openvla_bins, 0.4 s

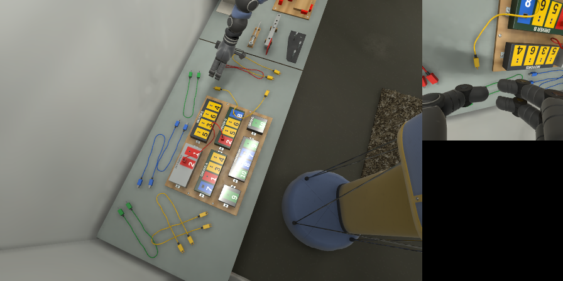R 26 -313 1166, -28 53 80, -35 72 -60, 12, tips 0 -18 158, 15 16 159, -15 16 159. Base. Camera 2005, -5 -32 -95

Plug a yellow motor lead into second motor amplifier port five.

135 144 169 155 85 135 48 128 121 128 128 134 128 128 134 128 128 128 128
